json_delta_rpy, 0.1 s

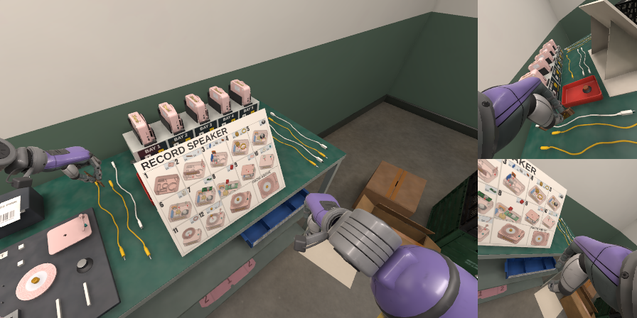R 368 -144 149, 10 0 -99, 99 1 10, 17, tips 15 25 124, 15 69 126, 7 44 74, -10 40 66. L 467 467 150, 10 -5 -99, -89 45 -12, 0, tips 14 -40 124, 23 -53 125, 5 -53 125, -10 -43 56. Base. Head 5 45. Camera 103 6 624, 71 6 -70, 8 -100 0

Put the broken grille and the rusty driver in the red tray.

{"right": {"grip": 0.18}, "base": {"forward": 3.7, "left": -5.9, "turn_left": -1.9}}
